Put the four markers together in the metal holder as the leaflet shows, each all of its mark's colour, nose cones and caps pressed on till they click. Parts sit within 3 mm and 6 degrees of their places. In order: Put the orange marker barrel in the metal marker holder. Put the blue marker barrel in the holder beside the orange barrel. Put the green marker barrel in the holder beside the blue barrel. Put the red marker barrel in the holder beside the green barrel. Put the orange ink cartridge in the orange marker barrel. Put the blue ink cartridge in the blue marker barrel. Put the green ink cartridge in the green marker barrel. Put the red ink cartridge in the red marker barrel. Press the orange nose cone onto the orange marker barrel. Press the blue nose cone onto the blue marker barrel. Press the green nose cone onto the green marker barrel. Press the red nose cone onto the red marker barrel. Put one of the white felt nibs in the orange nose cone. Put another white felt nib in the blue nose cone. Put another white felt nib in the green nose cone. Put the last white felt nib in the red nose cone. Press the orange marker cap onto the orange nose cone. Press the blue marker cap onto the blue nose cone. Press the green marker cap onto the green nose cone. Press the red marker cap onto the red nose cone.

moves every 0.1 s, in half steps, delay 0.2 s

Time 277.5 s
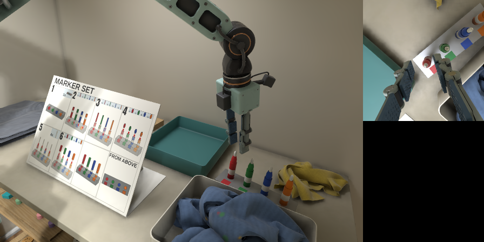C526 R544578391522597514547502412037e450474366

R425496575498490500500
R423502572500490500500
R421506572500490500500
R417510571500490500500
R419510570500490500500
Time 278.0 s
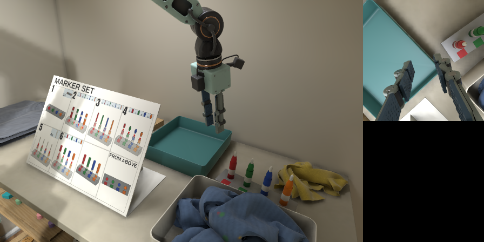C526 R527575408521597515554502416037e439469371

R420510568500490500500e451498524
R418512568500490500500
R416514569500490500500
R418512567500490500500
R418514565498490500500
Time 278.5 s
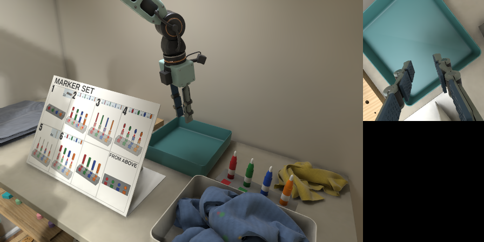C526 R502579429520596517562501422037e423467377

R416514565498490500500
R418514567500490500500
R418514565502490500500
R416516565500490500500e455516522
R414516565500490500500e455520524
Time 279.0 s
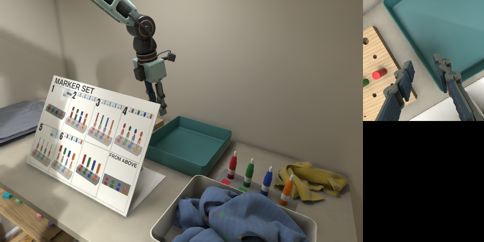C526 R480582447519596519569500428037e411469383

R416516565500490500500e457522523
R418514565500490500500e459522521
R417516563500490500500e463526520
R413518563500490500500e463528520
R415518561500490500500e463530520
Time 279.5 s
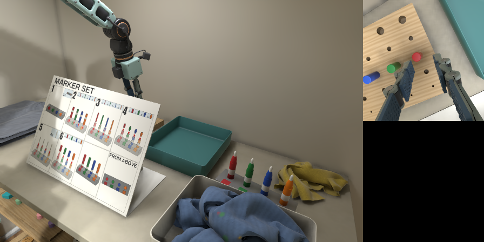C526 R456587465517596520576500435037e399476389

R415518563502488500500e463534522
R415518563502490500500
R415518563500490500500
R419518560500490500500
R428520553502490500500
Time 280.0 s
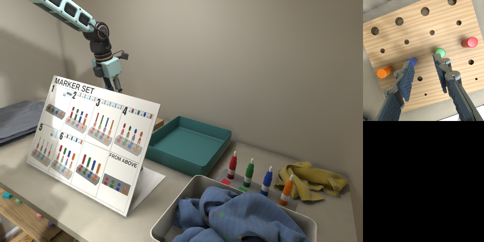C526 R433592483516596521582499442037e390486396

R439518545502490502500
R459512531
R477508518
R489504508
hold
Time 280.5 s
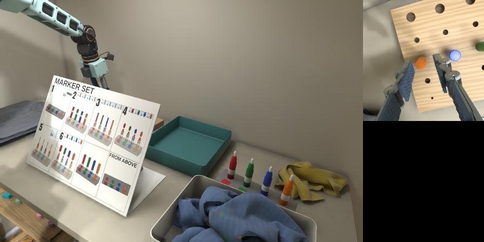C526 R419596493514596522585500447037e386495399

R502500502
hold
hold
R500514500
R500530500
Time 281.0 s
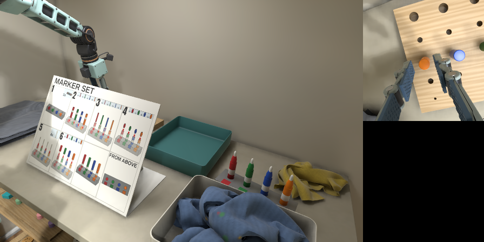C526 R419596494514596523585500447037e386495399

R500540500
R500542500
R500530502
R500518500
R498508500
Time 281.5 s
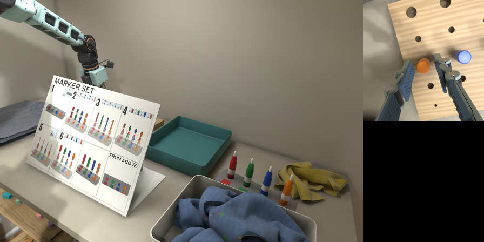C526 R419605494514596522585500447037e386500401

hold
hold
hold
R500500500500500500474
hold
hold
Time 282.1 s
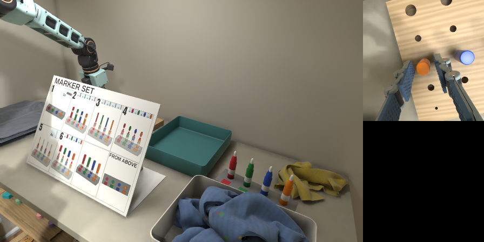C526 R418606494514596523585500447037e386501402

hold
hold
hold
R500496500
R500484500
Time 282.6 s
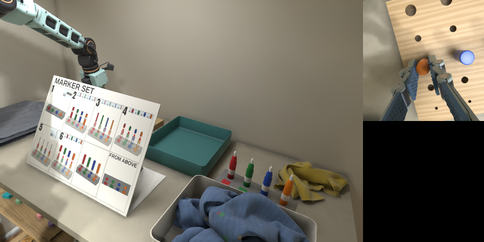C526 R418606494514596523585500447020e386501402

R502468500
R506446497500502500500
R514432489498504498500e493466485
R539438469500506498500e501452480
R567456450500506500500e516442475
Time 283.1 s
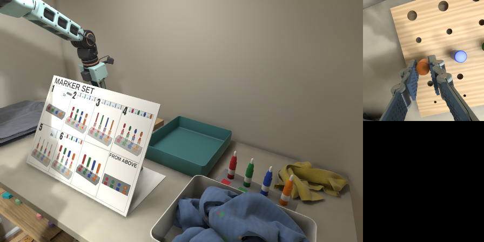C526 R420595493515596523584500446020e386495399

R583470439500506502500
R587476437498506500500
R587482437498504500500
R585484437498504500500
R587486437498506500500
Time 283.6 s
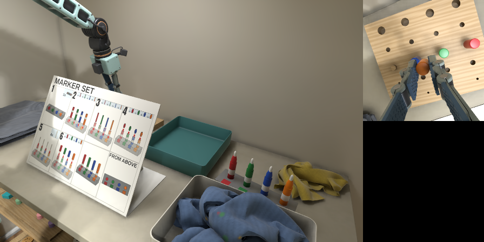C526 R441587477515596522581500442020e393480392

R589486436500506498500
R587488437500506498500
R587488437500506500500e537480482
R587490437500506500500
R587492437498506498500
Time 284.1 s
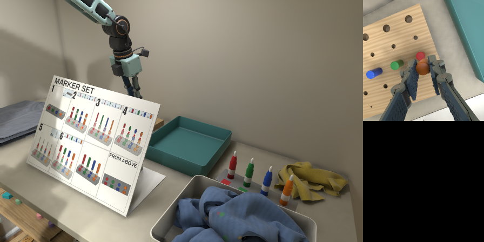C526 R465583460517596521578500438020e405471386

R587490437498506498500
R585492437500506500500
R586492435500506500500
R584492435500504500500
R584492435500504500500
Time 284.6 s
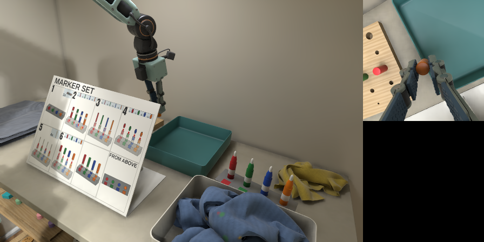C526 R489581442518596520575500434020e418468380

R586492435500506500500
R586492435500506498500e544504484
R586494435500506498500e544506484
R584494433500506498500e548508482
R584494433500504500500e549510480
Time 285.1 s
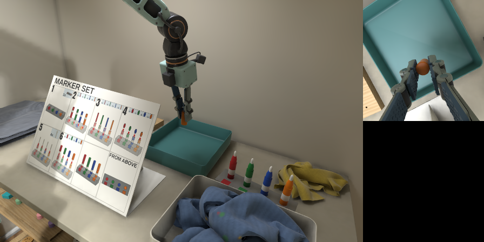C526 R510579425519596519572499431020e428467375

R584496431500504500500
R584494431500506498500
R581494430500506498500
R579496428500506498500
R579496428500506500500
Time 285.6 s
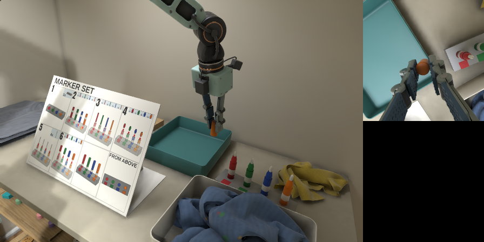C526 R535577405520596518568499427020e445471368

R579496428502506500500
R579498428502504498500
R577498426500504498500
R579498426500506498500e554540471
R577498426500506498500e554544471
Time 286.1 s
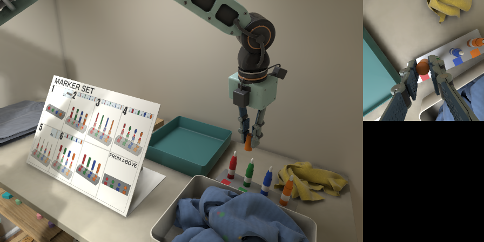C526 R556576384521596517565499424020e460478359

R568500434500506498500
R559500443
R542504460
R526504475500502500500
R512502488
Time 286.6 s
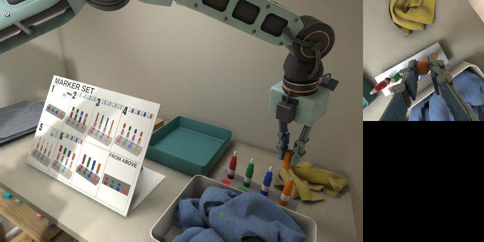C526 R572576368522596516561499421020e471488351

hold
hold
hold
R500510500502500502500
R502522498
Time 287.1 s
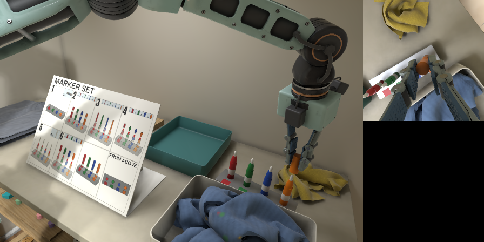C526 R575577366522596516561499421020e474491349

R502534498
R500538502
R500536502
R500534500
R500532500
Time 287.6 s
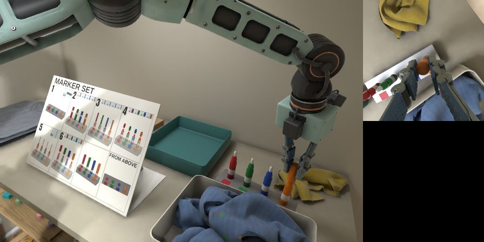C526 R575585366521596517561500421020e475494349

R502526500
R500514500
R500512500
R500504502
R500498500
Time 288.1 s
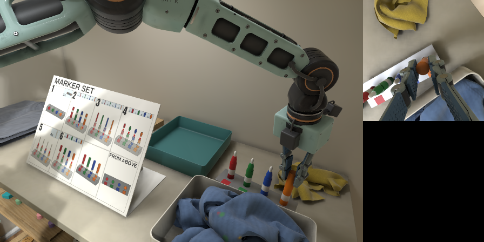C526 R575589366522596517561500421020e476496349

R498496500
hold
hold
hold
R502500500500500500517
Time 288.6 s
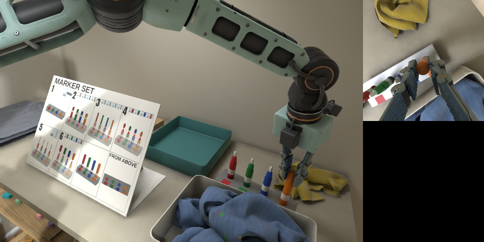C526 R575589366521596517561500421020e476496349

hold
R500498500
hold
hold
R500490500
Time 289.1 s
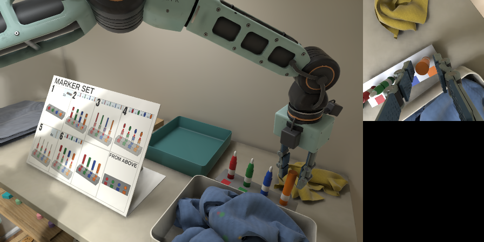C526 R575588366521596517561500421037e476496349

R500476500
R500452500
R497436505
R476438526500498502500
R456454550500494502500
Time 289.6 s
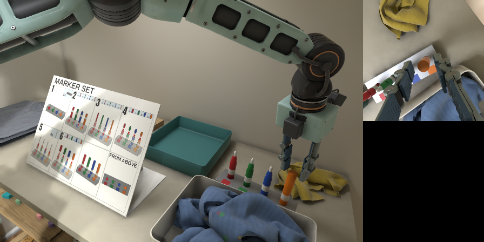C526 R575579366521596517561500421037e474491348

R439474569498494500500e450454543
R430492577498494500500e445458550
R426502579500494500500e444462544
R425506575500494500500e446466540
R423506574500494500500
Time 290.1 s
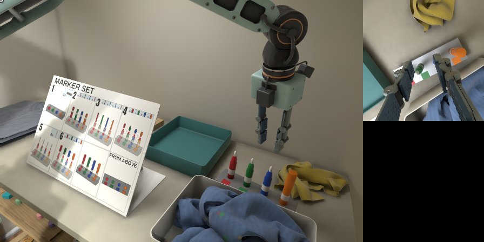C526 R561573383520596518565500424037e464481356

R422508576500494502500
R421510574498494502500
R421510572498494500500
R419510572500494500500
R417510573500494502500
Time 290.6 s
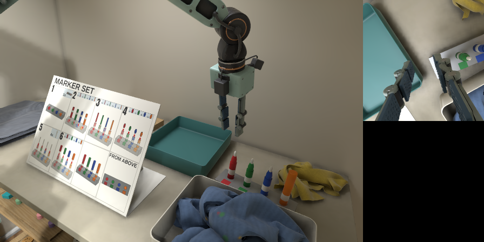C526 R539575403520596518569500427037e450473366

R419510570500494502500
R417512571500494500500e450494529
R416512569500494500500e448496529
R416512569500494500500
R418512565500494500500
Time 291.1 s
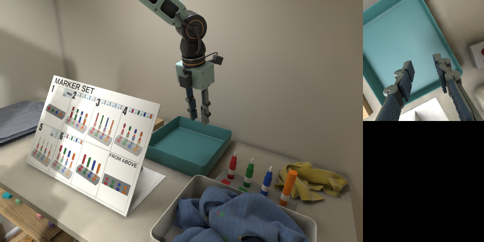C526 R514578425519596520573500432037e433469374

R414514565498494502500
R414514567498494502500
R414516567500494500500
R414516565500494500500
R413516563500494500500e452512526
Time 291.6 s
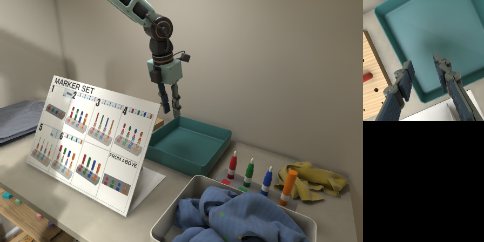C526 R491582443517596520577500436037e420469381

R413516563500494500500e450516527
R411516564500494500500e453518524
R413516561500494500500e455520522
R413518561500494502500e457522521
R413518561500494502500e457526521
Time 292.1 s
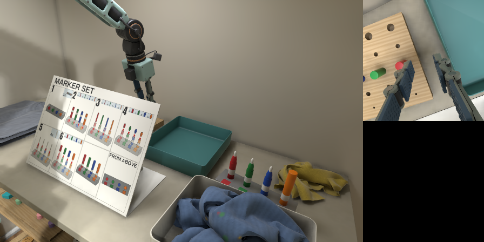C526 R467586461517596521580499440037e407474388

R413520561500494500500
R413520559502494500500
R415520559502494500500
R423522551500494500500
R434522543500494500500
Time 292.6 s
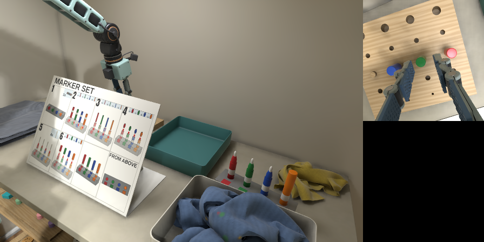C526 R445591476515596522583499444037e398481393

R456520530
R473516519
R487510508
hold
hold
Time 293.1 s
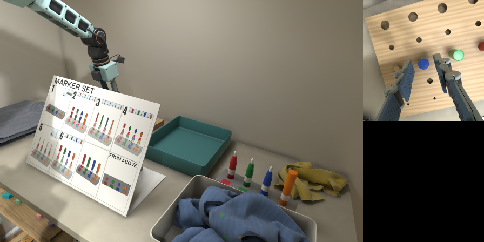C526 R432596485515596522585499447037e391489397

hold
hold
hold
R502514500
R502530502
R502538502
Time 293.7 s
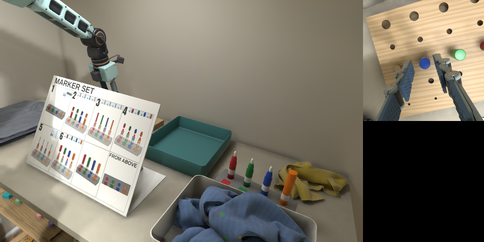C526 R432597485515596522585499447037e391489397

R500538500
R500530500
R500518500
R500508500
hold
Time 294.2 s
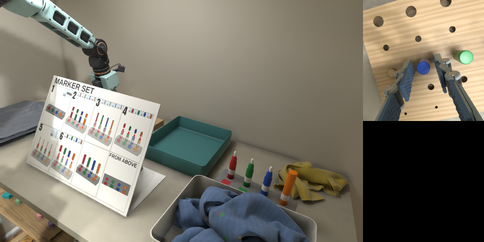C526 R432606485515596522585499447037e392494399

hold
hold
R500500500500500500474
hold
hold
hold
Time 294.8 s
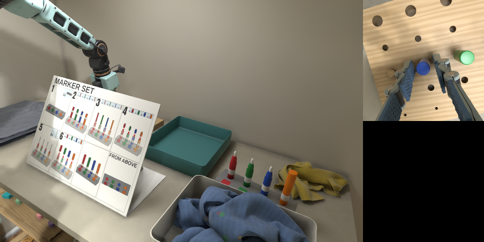C526 R432606485515596522585499447025e392494400

hold
hold
R500492500
R500478500
R502456498
R503434495e493466483
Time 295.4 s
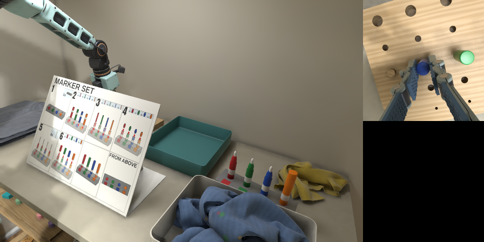C526 R432605485515596522585500447020e392493399

R520428485e499460480
R547434468500504500500
R571450452500506500500
R582464444498506500500
R583474441498506500500
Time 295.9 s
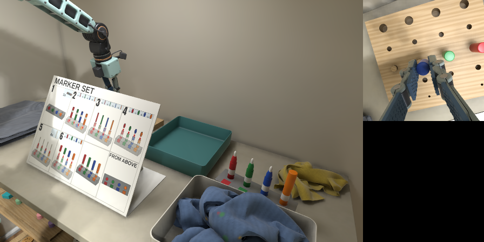C526 R439588480515596523584500446020e394481393

R583478439498506500500
R585480439500508500500
R585484439500508500500
R585486439500506500500
R585488437500506500500e537484482
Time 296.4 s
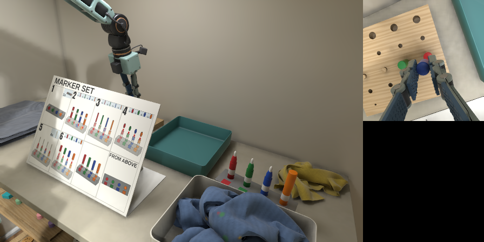C526 R462582463516596522580500440020e405472386

R585488437500506500500
R583490437498506498500
R585490437498506498500
R584492435500508500500
R582494433500508500500
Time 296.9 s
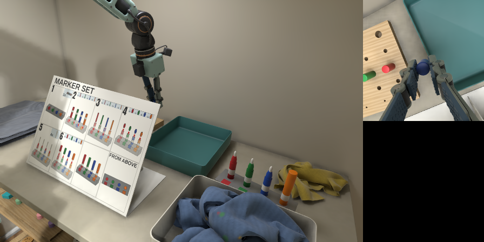C526 R486578446517596520577499436020e417468380

R582494433500506498500
R582494433500506498500
R580494434500506500500
R580494432500506500500e544504483
R578496430500506500500e542506483
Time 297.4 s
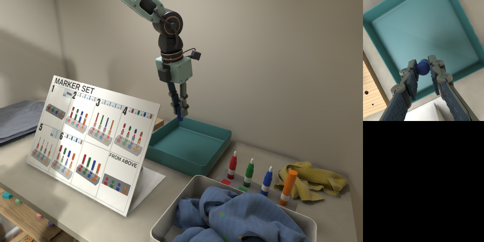C526 R508577427519596519573499431020e430467374

R577496428500506498500e545508478
R577498428500508500500e547510478
R577498428500508500500e549514478
R579498428500506498500e551516475
R577500426502506498500e550518473
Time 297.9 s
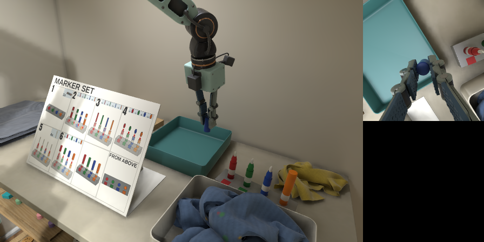C526 R527576410519596518569500428020e440469369

R577498426502506498500e552520473
R575498429500506500500e552526473
R577502428500506500500e554532473
R572504431500506498500
R564502436500508498500
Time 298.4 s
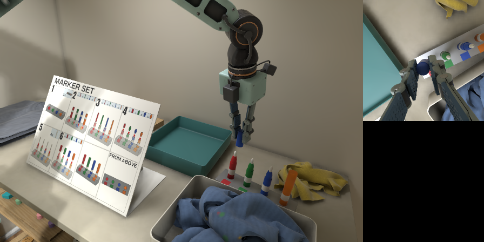C526 R551575388520596517564500423020e457477361

R549502453
R533506470
R519506483
hold
hold
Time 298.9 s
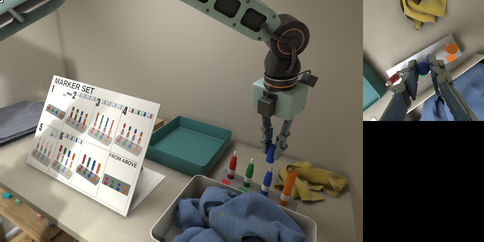C526 R564577374521596516561500421020e466483355

hold
R500510500
R500524502
R500534502
R500538500
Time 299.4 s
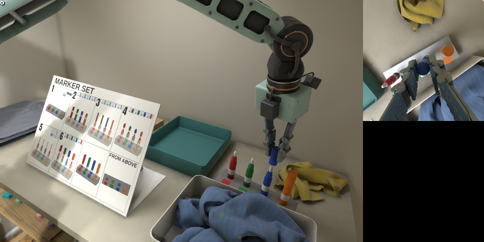C526 R565577374522596516561499421020e466483355

R500538500
R500534500
R500530500
R500526500
R500516500
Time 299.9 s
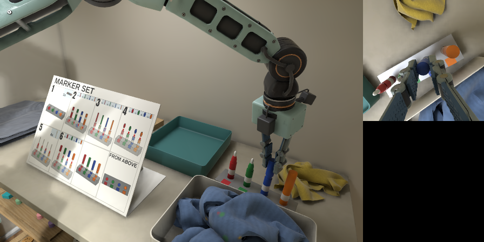C526 R565588374521596516561500421020e469488356

R500514500498500502500
R498506500
R498500500
R498498500
hold
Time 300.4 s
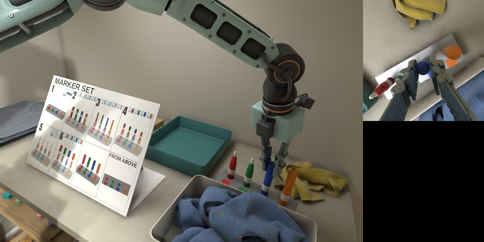C526 R565589374522596516561499421020e469488356

hold
R500498498500500500517
hold
hold
hold
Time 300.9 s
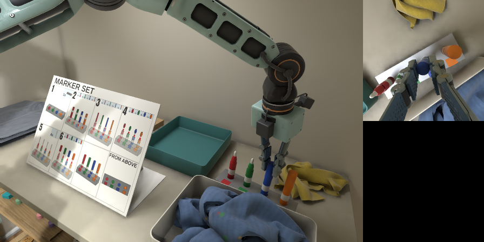C526 R565589374521596515561499421027e469488356

R500494500
R500484500
R500466500
R500444500
R488436514
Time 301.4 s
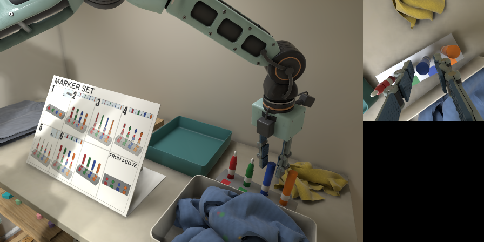C526 R565586374521597515561499421037e468486355

R469444536500496500500
R449466557500494500500e458468529
R437486571500494502500
R432502576500492502500
R430508577500492500500
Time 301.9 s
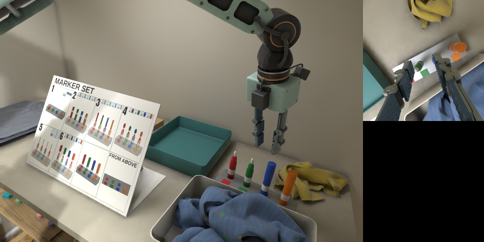C526 R557573383521596516563499423037e458477360

R425510575498494500500
R424510578498494500500
R425512575500492500500
R425514573500492502500e454490530
R425516571500494502500e455494532
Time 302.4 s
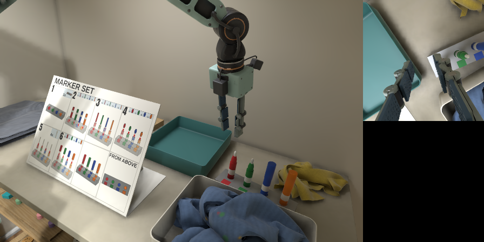C526 R537575404520596517568499427037e445472368

R425516571500494500500e456496528
R422514570500494500500e457496523
R420514568500492502500e458498525
R420516568500492502500
R422518568500494500500
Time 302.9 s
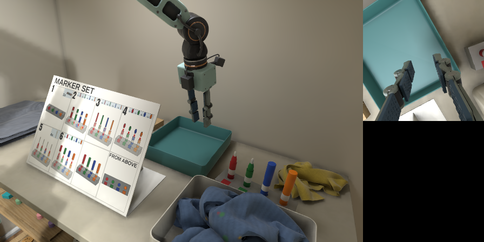C526 R516579424519596519573499431037e433470376

R420518566500494500500
R418518565500492500500
R419516562500492500500
R420516564500494502500
R418518565500494502500
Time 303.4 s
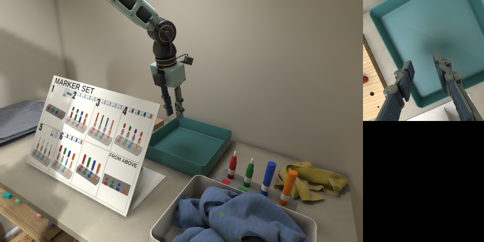C526 R494584442517596520577499437037e421472382

R415520563500492500500
R415520561500492500500e451518524
R415518559500494500500e451522524
R416520557500494500500e455522522
R414520557502492500500e457522519
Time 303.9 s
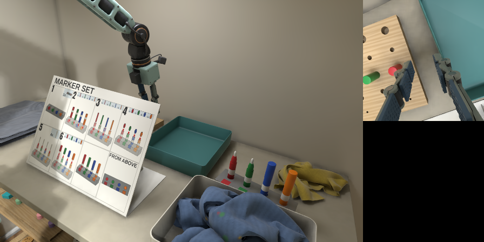C526 R474588458516597521581499441037e412475388

R420522552502492500500
R429520546500494500500
R445516534500496500500
R461514523
R480508514
